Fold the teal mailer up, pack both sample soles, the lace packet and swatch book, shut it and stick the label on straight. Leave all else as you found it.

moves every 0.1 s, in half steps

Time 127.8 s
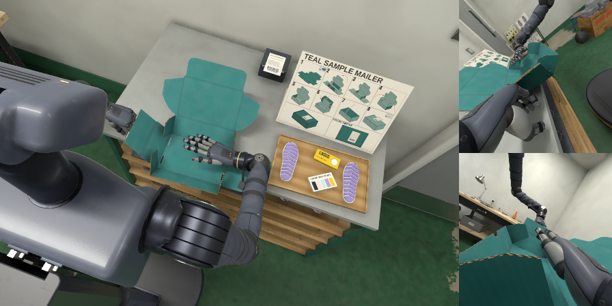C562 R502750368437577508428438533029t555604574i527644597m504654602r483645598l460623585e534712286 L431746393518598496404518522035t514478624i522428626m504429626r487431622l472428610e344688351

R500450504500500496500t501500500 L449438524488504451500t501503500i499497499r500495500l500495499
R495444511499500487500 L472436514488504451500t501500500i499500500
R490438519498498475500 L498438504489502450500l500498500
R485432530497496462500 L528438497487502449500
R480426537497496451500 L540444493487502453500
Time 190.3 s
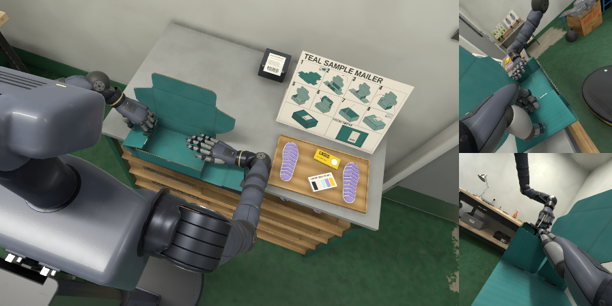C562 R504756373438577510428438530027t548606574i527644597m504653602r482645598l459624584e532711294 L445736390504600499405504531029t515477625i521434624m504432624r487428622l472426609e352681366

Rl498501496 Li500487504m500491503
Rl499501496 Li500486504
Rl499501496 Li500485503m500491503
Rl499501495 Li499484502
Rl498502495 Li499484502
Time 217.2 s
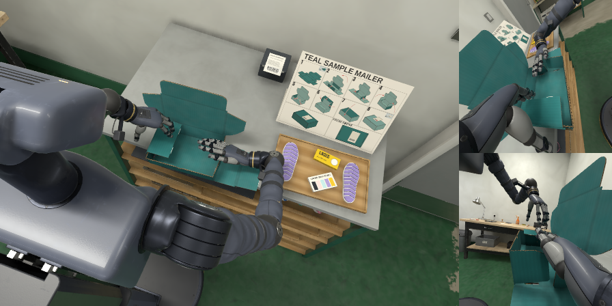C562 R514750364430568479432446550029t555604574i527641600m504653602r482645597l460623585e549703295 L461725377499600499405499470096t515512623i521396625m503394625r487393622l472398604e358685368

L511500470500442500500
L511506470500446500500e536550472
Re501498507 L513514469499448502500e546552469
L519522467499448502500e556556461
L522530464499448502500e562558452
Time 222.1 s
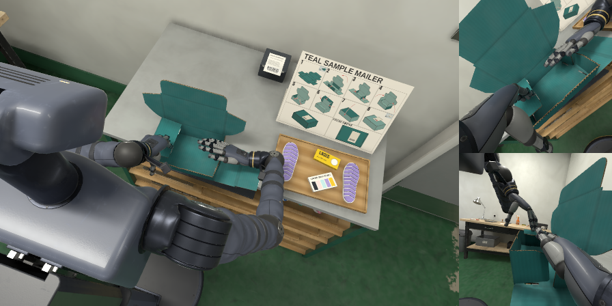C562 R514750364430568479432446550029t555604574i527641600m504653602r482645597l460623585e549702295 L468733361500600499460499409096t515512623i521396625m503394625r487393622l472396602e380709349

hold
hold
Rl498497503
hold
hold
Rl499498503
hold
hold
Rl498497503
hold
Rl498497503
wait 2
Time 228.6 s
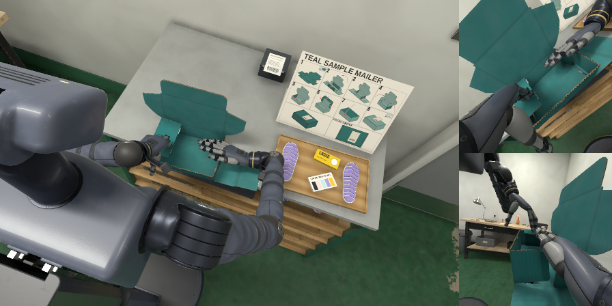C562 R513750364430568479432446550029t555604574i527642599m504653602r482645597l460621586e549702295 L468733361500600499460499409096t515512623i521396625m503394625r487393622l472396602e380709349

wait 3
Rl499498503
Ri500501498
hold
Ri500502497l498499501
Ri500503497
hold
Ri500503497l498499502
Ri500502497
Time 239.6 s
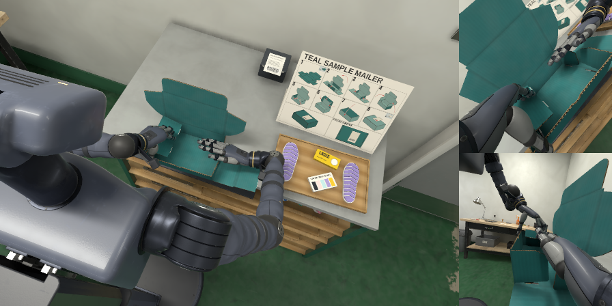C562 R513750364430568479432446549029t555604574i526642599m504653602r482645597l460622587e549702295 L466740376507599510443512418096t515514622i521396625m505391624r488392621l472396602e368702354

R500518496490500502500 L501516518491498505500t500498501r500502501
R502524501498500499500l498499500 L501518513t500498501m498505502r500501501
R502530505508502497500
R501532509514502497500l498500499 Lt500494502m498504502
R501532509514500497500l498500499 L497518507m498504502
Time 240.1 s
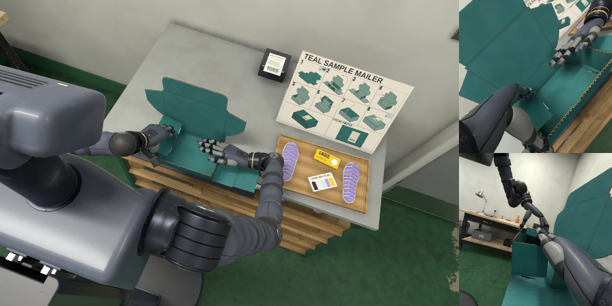C562 R514752365433573490430441541029t555604574i526642599m504653602r482645597l461621587e549703295 L467740376507599509443512418096t515516622i521396625m504392625r488393622l472396602e369701355

R502532512514500497500l498500498 Lt501493502m498505502
R503532512515500496500l498500498 Lt501493502
R504532515515500496500l498501497 Lt500492503
R504530515512500497500t501500500l497501496 Lm498506502
R502528510505500498500t501499502l497502495
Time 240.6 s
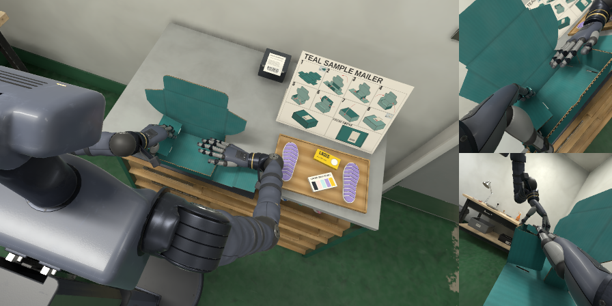C562 R515755369436577505427438529027t557606570i526643598m504653602r482645597l459622587e547704295 L467740376507599509443512419096t515514622i521396625m504391625r488392621l472396602e368701355

Rt499499503l498503494 Lt500492502m497507502r499501500
Rt498498506l499503494 Lm497508502
Rl499503493 Lt500492502r499502500
Rt499497507l499503494 Lt500492502m498509502
Rt500496507l499503493 Lt500491502
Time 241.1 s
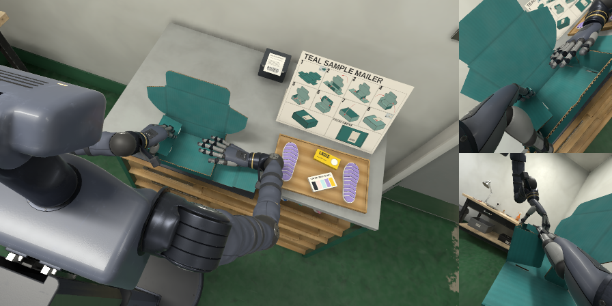C562 R515756369436577504427438529027t555606571i526643598m504653602r482645597l458627579e547704296 L467740376507599509443512419096t515514622i521396625m504392625r487393621l472396602e368701355

Rt500496507l500501496 Lr500501501
Rt499496507l500499500 Lt500492502m498509502
Rt500495508
Rt502495507l501499503 Lt499495501m498510502
Rt503495507l501499503 Lr500502501
Rt503494507l501498503 Lm498511502
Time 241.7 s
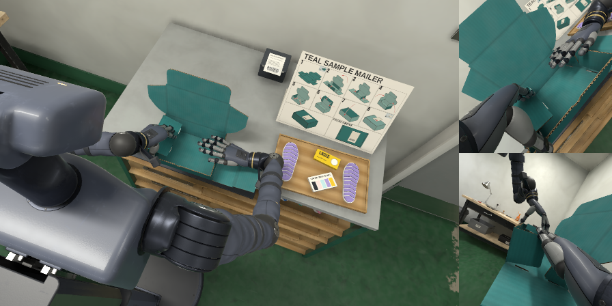C562 R515756369436576503428438530028t554605573i526643598m504653602r482645597l459626579e547704296 L467740376507599509443512419096t515513622i521396625m504392625r487393622l472396602e368701355

Rt502494507i500502498l501498503 Lr501502501
Rt503494507l501498503
Rt502495507i501502497l500499503 Lm498512502
Rt502495507l500498503
Ri500499500l500498503
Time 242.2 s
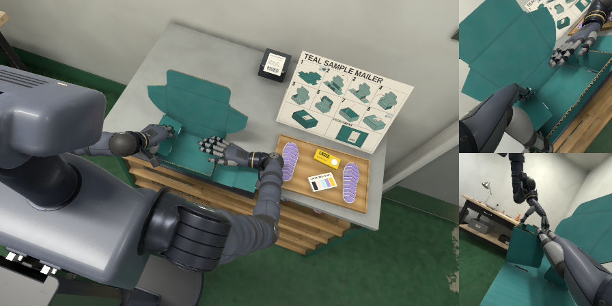C562 R515755370436576503428438530030t553605574i527645595m504653602r482645597l460624583e547704296 L467740376507599509443512419096t516513622i521396625m504392625r488393622l472396602e368701355

Rt502495507i500499502 Lm498513502
Rl500498503 Lm498513501r500503500
Rt503495506
Rt504494506i500499500l500498503 Lt498495501m499514502
Rl500498503 Lm499514502
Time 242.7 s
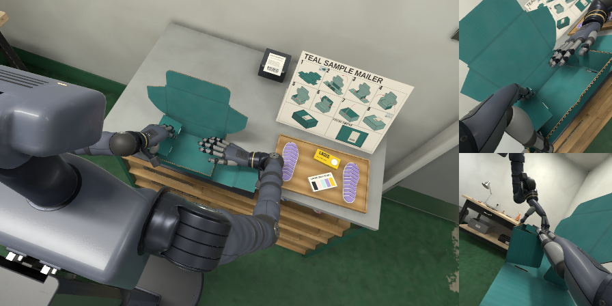C562 R515755370436576504428438530029t554604575i527643597m504653602r482645597l460622586e547704296 L467740376507599509443511419096t516513622i521396625m504392625r488393621l472396602e368701355

hold
Rt504495506l499500501 Lm498515502
Rt503495505
Rt504495505
Rl499500500 Lm498516502r499503501
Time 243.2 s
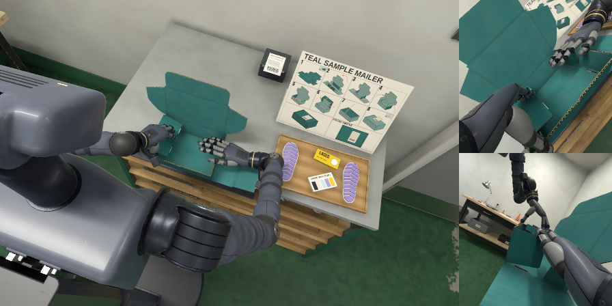C562 R515755370436577504428438529029t553604574i527643596m504653602r482645597l460623585e547704296 L467740376507599509443511419096t515513622i521396625m504392625r488393621l472396602e369701355

Rt506494507 Lt497494501
Rt506494505
Rt505494506l499499501
Rt505495504 Lm499517503
Rt500496506 Lr500504502
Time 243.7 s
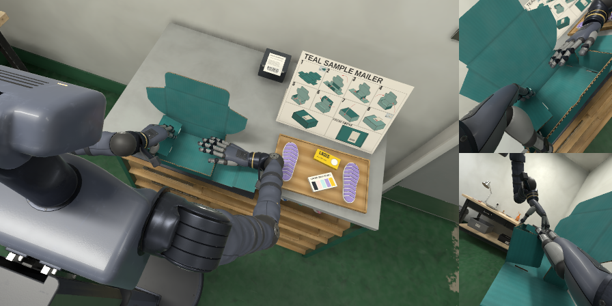C562 R515755370436577504428438529029t555604574i527643596m504653602r482645597l460624585e547704296 L467740376507599509443511419096t515513622i521396625m504392625r487393621l472396602e369701355

Rt505494506
Rl499499500 Lm499517502
hold
Rl499499500 Lm499517502
Rt505494506l500498502 Lm499517502
Rl500499501
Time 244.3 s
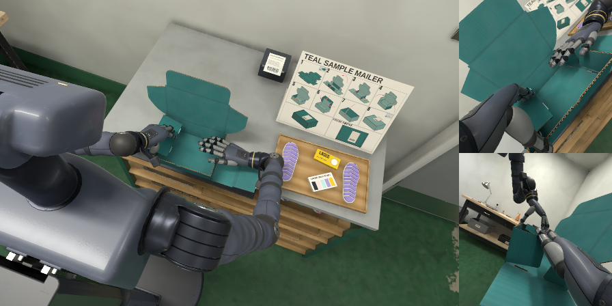C562 R515755370436576504428438530029t556604574i527643596m504653602r482645597l460622585e547704296 L467740376507599509443512419096t515513622i521396625m504393625r487394622l472396602e368701355

Lr499503500
hold
hold
Rt504494506 Lm499518502
Rl500500501 Lr500502501
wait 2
Rt505494506l500498502 Lm499518501
Rt504494506
hold
Rl500499501 Lr500501500
Rt504495505
Rt505495505l499499502 Lm499516502
hold
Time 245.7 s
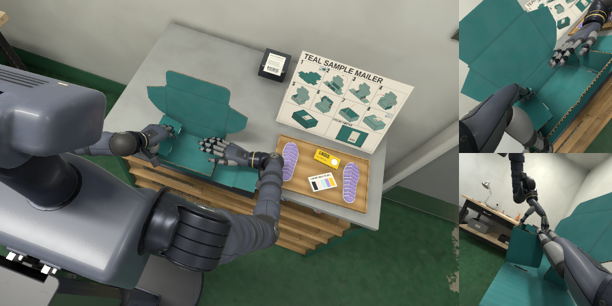C562 R515755370436576504428438530029t554604575i527643596m504653602r482645597l461623586e547704296 L467740376507599509443512419096t515513622i521396625m504395625r487394622l472396602e368701355

Rl499499501
Rl499500500 Lm499515502
Rt505495504l499501499 Lr500500501
Rt506495504l499499501
Rt505495504l499497503
hold
Rl499499501
Rt507494505l499500500 Lm499514502r500500499
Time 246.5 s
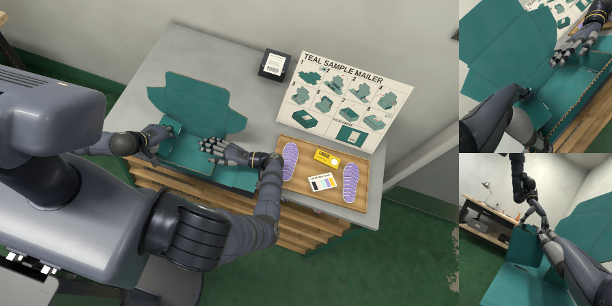C562 R515755370436577504428438530029t553604574i527643596m504653602r482645597l460622586e547704296 L467740376507599509443512419096t515513622i521396625m504395625r488393622l472396602e368701355

hold
Rl499499500
Rt505495505
Lt498495500
Rt503495505
Rt502496505l500501500 Lm499513502
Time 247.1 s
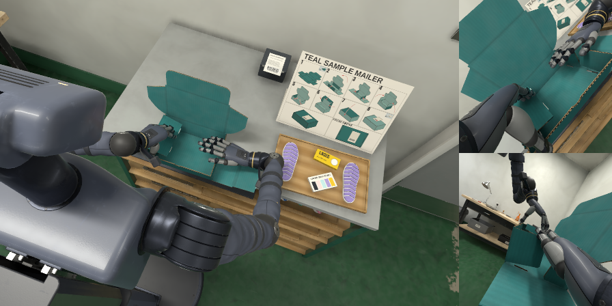C562 R515755370436576504428438530029t554604574i527643596m504653602r482645597l460622585e547704296 L467740377507599509443512419096t515512622i521396625m504395625r488393621l472396602e368701355

Rt501496505 Lt497495501
Rt503495505l500499502 Lt498495501
Rt503496505l500498502
Rt504495505
Rt503496505l499498501 Lm498512502
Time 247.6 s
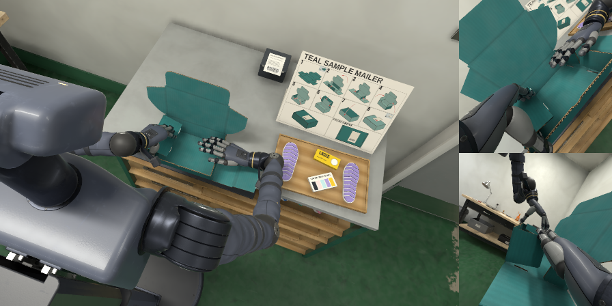C562 R515755370436576504428438530029t552605574i527643596m504653602r482645597l460623585e547704296 L467740377507599510443512419096t515512622i521396625m504395625r488393621l472396602e368701355

Rt502496505 Lm498511503
Rt502496505l499498502
Rt501496505
Rt501496505
Rt501496506l500499502 Lm498510502
hold
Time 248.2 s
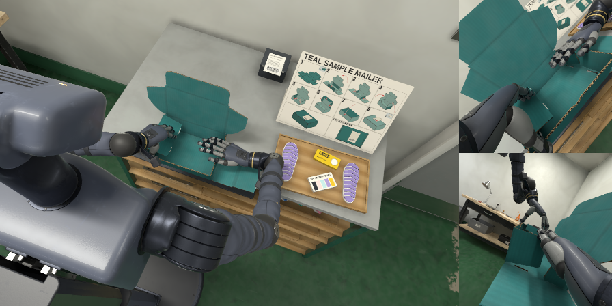C562 R515755370436576504428438529028t550605574i527643596m504653602r482645597l460622586e547704296 L467740376508599510443512419096t515512622i521396625m504395626r488393621l472396602e368701355

Rt501497506l500500501
Rt499497505l500500499
Rt499497505
Rt500496505 Lm499510502
Rt502496505
Lm499509501
Rl498501498
Rl498501497 Lm498509501
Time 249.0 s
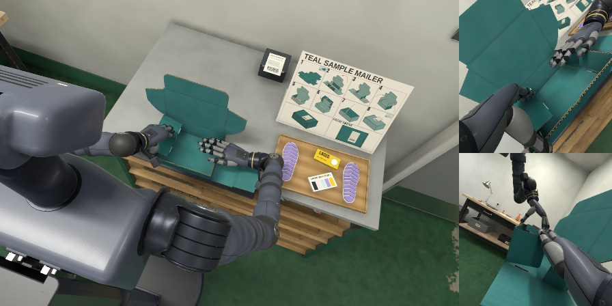C562 R515755369436577505427437529028t549605575i527643596m504653602r482645597l461621587e547704296 L467740376507599509443512418096t515511622i521396625m504394625r488393621l472396602e368701355

Rt502497504
Rt501497504l498502497 Lm498509502
Rl498502496
Rl498502496
Rl498501496
Rl498502495
Rl499502494 Lm498508502
Rl500501497
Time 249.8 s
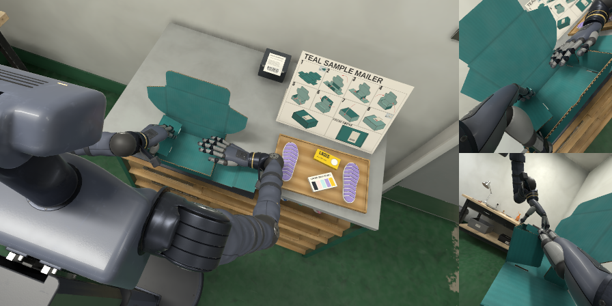C562 R515756369436576504428438530027t549606574i527643596m504653602r482645597l459624581e547704296 L467740376507599509443512419096t515511622i521396625m504394625r488393621l472396602e368701355

hold
Rl500499502
hold
Rt500497506l500499502
Rl501499502 L497514507
Rt500496506l501499503 L497504507
L497496507
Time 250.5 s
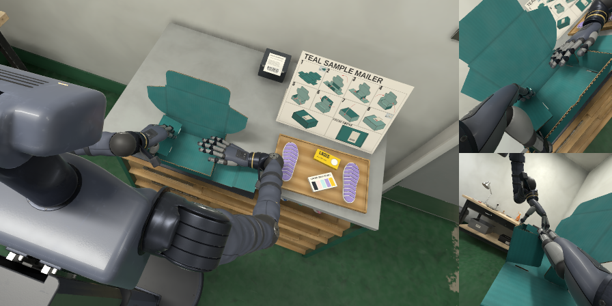C562 R515756369436576504428438530027t550606574i527643596m504653602r482645597l460624582e547704296 L467740376507599509443511418096t515511622i521396625m504394625r488393621l472396602e368701355

L499496508m498508502
Rt499497505l500498503 L499498508t499496501
R500522500l499499501 L500500511m499505501
R500522504t500498505l499499502 L503504514m499503501
R501522507l499498502 L504508517m500502500
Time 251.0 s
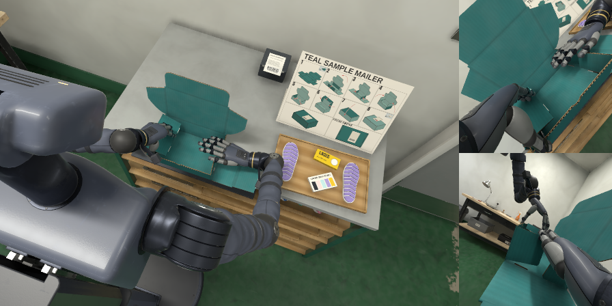C562 R515756370436577505427438529028t546606576i527643596m504653602r482645597l460624583e547704297 L466739377506600507444509418096t515509623i521396625m503400627r488393621l472396602e369701356

R500520504 L505508513m501498499
R500518500t502498501 L505508509m501496499
Rt507497500l498497503 L504510506m501495499
Rt509496500 L502512505t500498500
Rt508497501l498497503 L500512504m500497499
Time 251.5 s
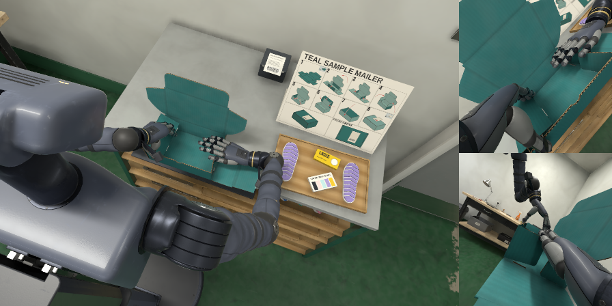C562 R516756371436577506427438528028t545605577i527643596m504653602r482645597l461623584e546704297 L467741379505600506444508418096t514509623i521396625m504395626r488393621l472396602e370701356

Rt509497501l498497503 L500510504m500498499
Rt508498500l498497503 Lm500498499
Rl498498503 Lt500498501
Rt506498499 Lm500499500
Lm500500501
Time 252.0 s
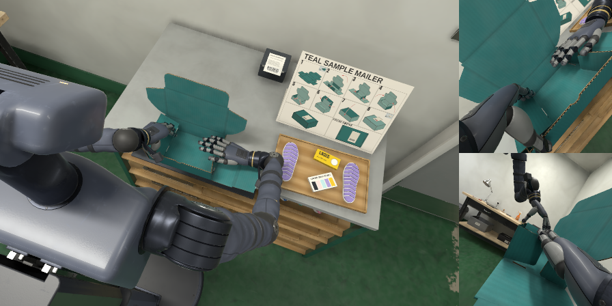C562 R516756371437577506427438528028t549605575i527643596m504653602r482645597l460623584e546704297 L467742379505600507444509418096t515509623i521396625m504393625r488393621l472396602e370701356

Rt504499500 Lt500498500r499501501
Rt504499500 Lm500501500r499501501
hold
Rt500501500 Lt501498501
Rt499500500
Rt498501500 Lr498501501
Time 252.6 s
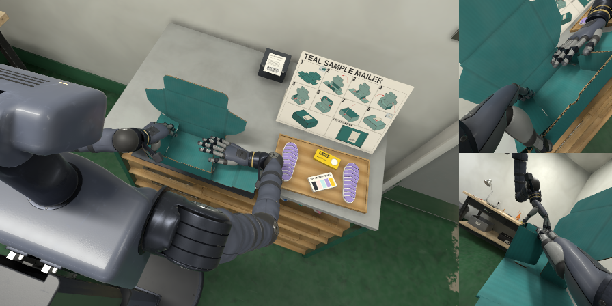C562 R515757371437577507427438527028t552605574i527643596m504653602r482645597l460623585e546704297 L467742379505600507444509418096t515509623i521396625m504394625r488392621l472396602e369701356

Rt500499500l499497504
Rt499500501
Rl499497503 L500506504497500501500t500499500
Rt498501501l499495505 Lr499502500
Rt499500500l499493507
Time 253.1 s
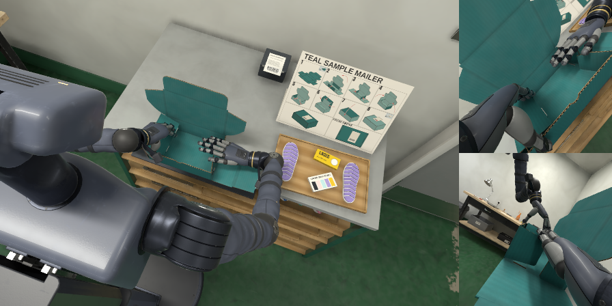C562 R515756371437577507427438526028t551605575i527643596m504653602r482645597l461622587e546704297 L467742379505600507443509418096t515508623i521396625m504394625r488392621l472396602e369701356

Rt502499500l498497502
Rl498499500 Lr499503501
Rt503499500l498500499
Rl498500499
Rt502500500l498500499
Rt502500500l497500499 Lr499503501
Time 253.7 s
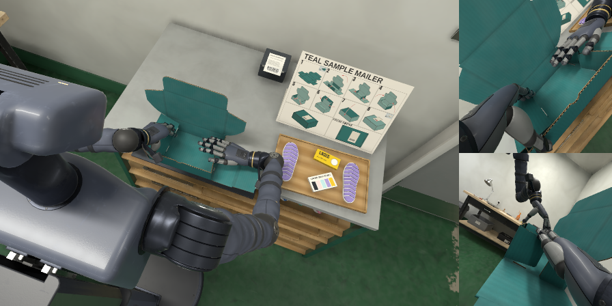C562 R516756371437577508426438526029t553605574i527643596m504653602r482645597l461622587e546704297 L467742379505600507443509418096t515509623i521396625m504394625r488392621l472396602e369701356

Rt503499500l497499499
Rt503499500l497499499 Lr499504501
Rt503499500l498499498 Lt501498500
Rl498499498
Rt503499500
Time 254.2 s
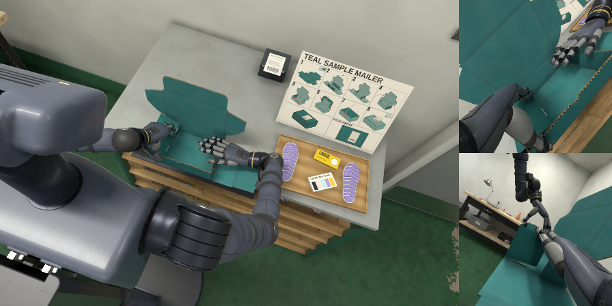C562 R516757371437577507427438527029t556605573i527643596m504653602r482645597l460622585e546704297 L467742379505600507443509418096t516508623i521396625m504394625r488393621l472396602e369701356

Rl498499499
Rt502498502
Rt502498502 Lr498503501
Rt501498503l499500501
Rt500498503l499500502 Lt500499500
Rt500498503
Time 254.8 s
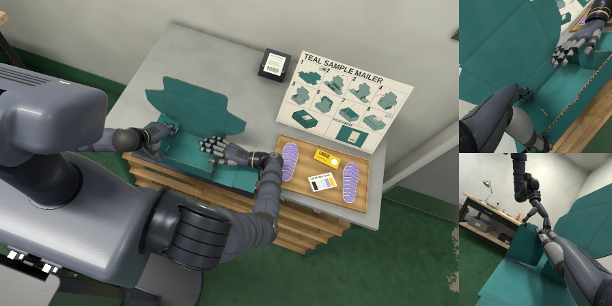C562 R515757371436577505427438528029t557604574i527643596m504653602r482645597l459624582e546704298 L467742379505600507443509418096t516508622i521396625m504394625r487393621l472396602e369701356

Rt500498503
Rl500498503 Lt499499501
Rt500499502
Rl500498503
Rl500498503
hold
Rl499497504
Rl499497504
Rl499497504
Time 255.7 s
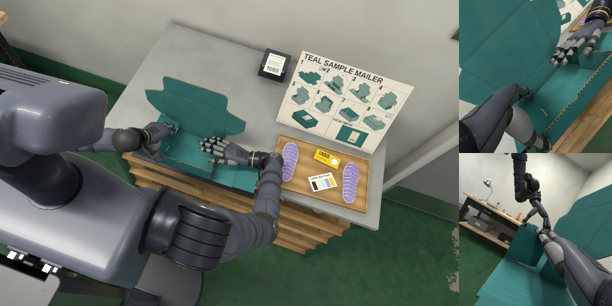C562 R516757371436577506427438528030t556604575i527643596m504653602r482645597l460624584e546704298 L467742379505600507443509418096t516508623i521396625m504394625r487393621l472396602e369701356

Rl499497504 Lr499503502
Rl499496504
Rl499496505
hold
Rt500499500
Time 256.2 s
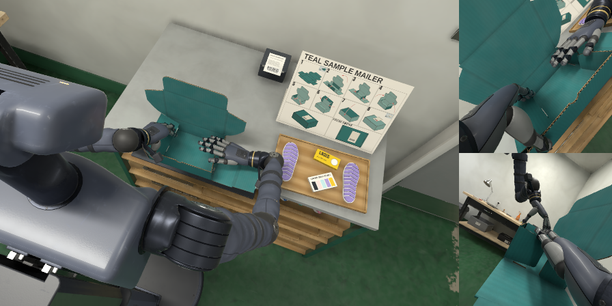C562 R516756371437577507427438527030t556603576i527643596m504653602r482645597l460624585e546704297 L467742379505600507443509418096t516508623i521396625m504394625r488393622l472396602e369701356

Rt500500499l499497504 Lr499503500
hold
hold
Rt501500500
Rl499496504
Rl499497503
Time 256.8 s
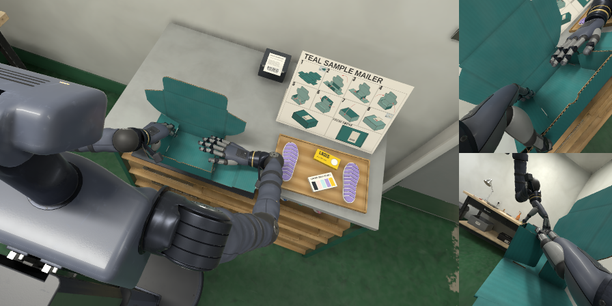C562 R516756371437577507427438527030t556604574i527643596m504653602r482645597l460623585e546704297 L467742379505600507443509418096t516508623i521396625m504394625r488393621l472396602e369701356

Rl499497503
Lr498504501
Rl499498501 L500504504
Rt499501500l499498501
Rl499498501 Lt500499500
Rl499498500 Lr499504501
Rt501500500l499498500 Lt500499500
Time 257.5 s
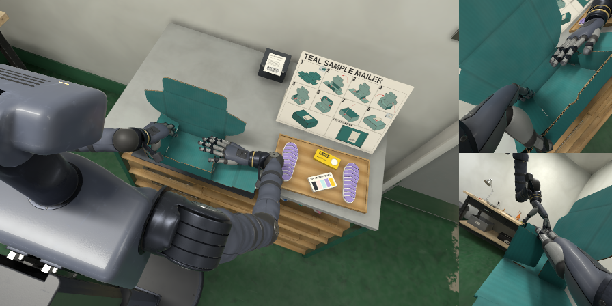C562 R516756371437577507427438527030t556604574i527643596m504653602r482645597l461622587e546704297 L467742379505600507443509418096t516508623i521396625m504394625r488393621l472396602e370701356

Rt501500500l499499499
Rl498500498
Rt498500500l498501497
Rt501500500l498501497
Rt500500501l498501496
Rl498501497
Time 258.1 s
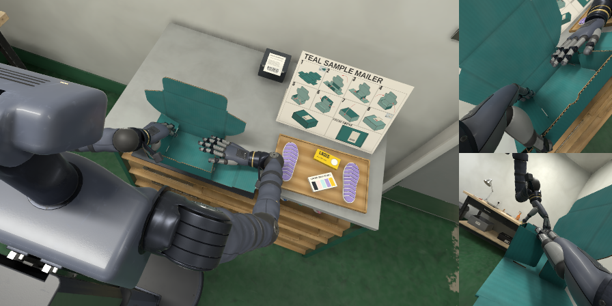C562 R516756371437577507427438527029t556604574i527643596m504653602r482645597l460625582e546704297 L467742379505600507443509418096t516509623i521396625m504394625r488393621l472396602e370701356

Rl498501497
Rt501499500l498500497
Rt500499500l498501497
Rl499500497
Rt499499502l499497502
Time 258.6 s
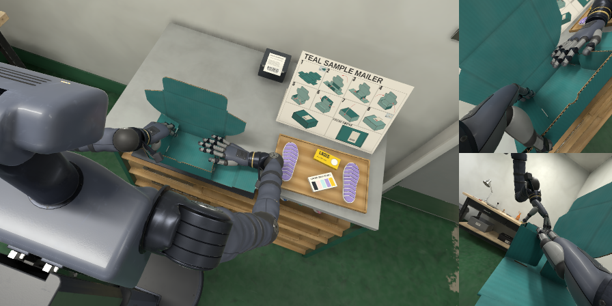C562 R516757371436577505427438528028t553605573i527643596m504653602r482645597l459627577e546704298 L467742380505600507443509418096t516508623i521396625m504394625r488394621l472396602e369701356

Rt502498502l499497503 Lr498503502
Rt502499503l499498503 Lt499503500
Rt503498503l499498503 Lt499504500
Rl500498504
Rt503498502 Lr498502500
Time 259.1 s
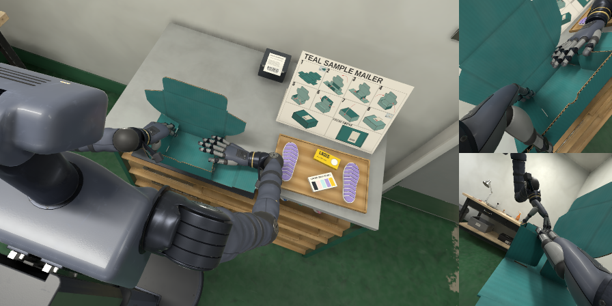C562 R515757371436577505427438529029t554605574i527643596m504653602r482645597l459625580e546704298 L467742379505600507443509418096t515512623i521396625m504394625r488394622l472396602e369701356

Rt503498502l500498504
hold
Rt503498502l499497504
Rl499497504
Rt504498501l499497504
Rl499497504
Rt502498501l499498503
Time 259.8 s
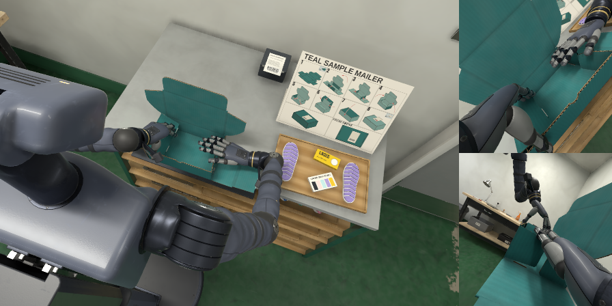C562 R516757371436577506427438528030t558603575i527643596m504653602r482645597l460624583e546704298 L467742379505600507443509418096t515512623i521396625m504394625r487393622l472396602e370701356

Rt500499501l499497503
Rl499496504
Rt501499501l499496504
Rt501499501l499498503 Lr498502501
hold
Lt501500500
Rt501500501l500496504
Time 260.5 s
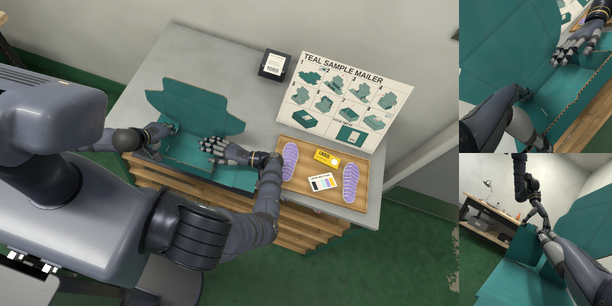C562 R516757371436577506427438528030t556603575i527643596m504653602r482645597l460624584e546704298 L467742379505600507443509418096t515513623i521396625m504394625r487393622l472396602e369701356

hold
Rl500497504 Lr498502500
Rt501499501l500497504 Lt499500500
Rt500499501l499497503
Rl499497503
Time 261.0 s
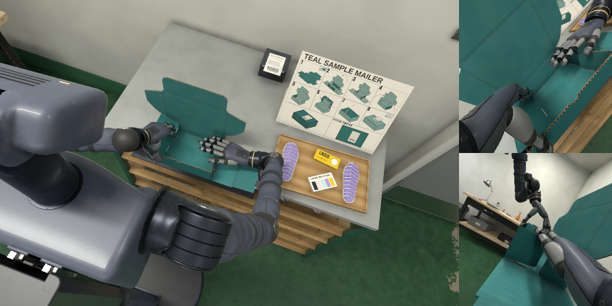C562 R516757371437577506427438528030t556604575i527643596m504653602r482645597l460622586e546704297 L467742379505600507443508418096t515513623i521396625m504394625r487393621l472396602e370701356

Rt499500500
hold
Rt499500501 L499504502t500499500r499502501
L494508499497504501500
L489510495497510501500
Rt500499501 L486512492497512501500
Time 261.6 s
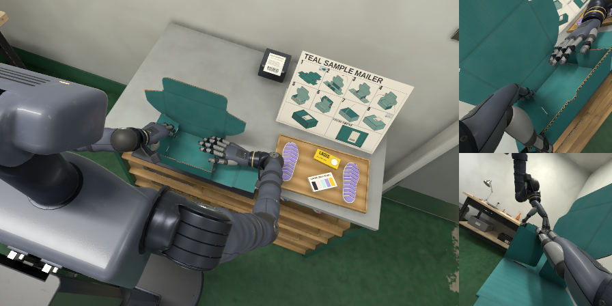C562 R516757371437577506427438528029t555604574i527643596m504653602r482645597l460622585e546704297 L466742379505600507440509420096t515512623i521396625m504393625r487391621l472396602e368700356

Rt501499501 L486514492497512501500r499505502
Rt500499501 L485516489497514501500r499507502
Rt499500501l499498502 L484516487495514502500m500503501
Rt499500501 L482514490494518504500m499504501r500510503
L482514497493526506500r500512503
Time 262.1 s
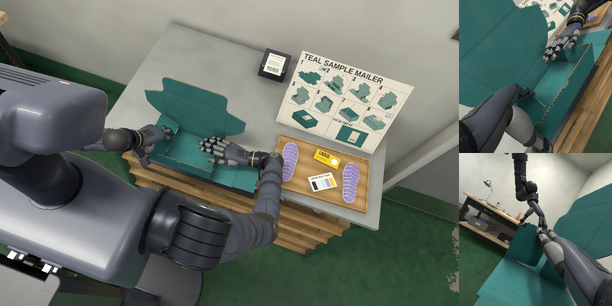C562 R516757371437577506427438528029t554604574i527643596m504653602r482645597l460623585e546704297 L463743377506600507429509430096t515512623i521396625m504390624r486388620l472396602e361696357

Rt500499501l499498503 L476512505493538506500m499506502r500513504
Rt501499501 L470512513492550508500m500507502r501513504e463432547
L469512517492554508500m500507502r501513504
Rt500500501l500498502 L469512522493554506500m500508501
L474512526493554506500r501512503
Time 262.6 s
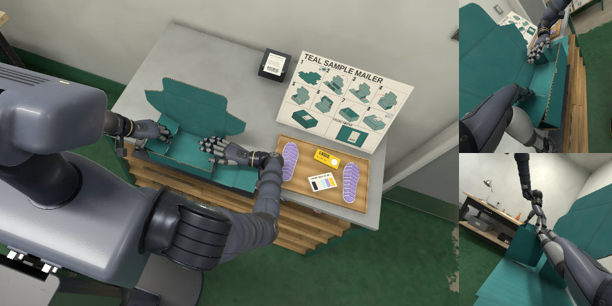C562 R516757371437577506427438527030t555604575i527643596m504653602r482645597l460624584e546704297 L457743380506600503405506469096t515512623i521396625m504391625r486392621l472396602e353680368

Rt500499500 L477512529492552508500m500509501r502512503
Rt501499500l499497504 L480512533493550510500m500509502
Rl499496505 L480512537495550511500
Rt503499500 L483512540497550512500m499510502
Rt503499500l499497503 L486510542500548511500r500509502
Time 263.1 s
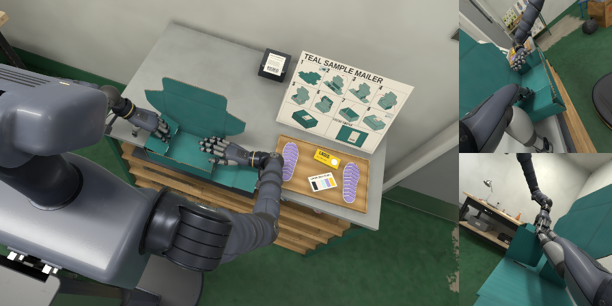C562 R516756371437577506427438527030t556604574i527643596m504653602r482645597l460623585e546704298 L454743388503600501402502518096t515512623i521394624m504392625r489396623l472396602e358666380

L490512528498530510500r499507501
Rl500497503 L493512512497510507500m500510501r499504501
Rt501499501 Lr499503500
Rt499499502 Lr499502500
Lr499501500
Rt499499502l499497503 Lr499500501
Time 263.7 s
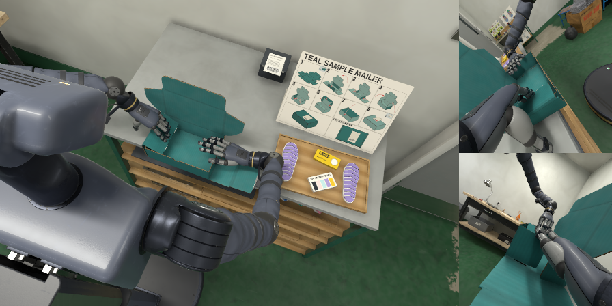C562 R516757371437577506427438528030t556603574i527643596m504653602r482645597l460622585e546704298 L454742391501600500405501532096t515512623i521394624m504393625r488398622l472396602e361666381

Rt496501502 Li500501500m500511502r499499501
Rt495501502l499497503 Lr499499500
Rl499498502 Lr499499500
Rt498500501 Lr499498500
Lm500512502r499498500
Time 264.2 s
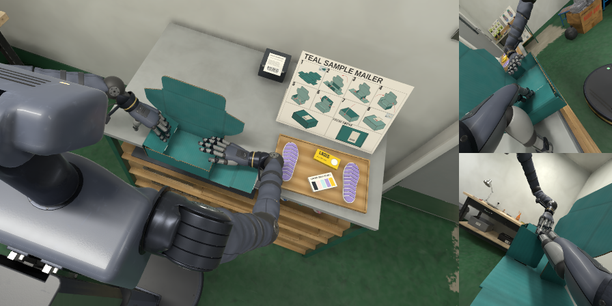C562 R516757371437577506427438528029t552605575i527643596m504653602r482645597l460622586e546704298 L454742391501600500405501531096t515512623i521394624m504393625r487396622l472396602e361666381

hold
Rt499500500l499498503 Lr500499499
Lr501499499
hold
Rt500500499 Lm500513502
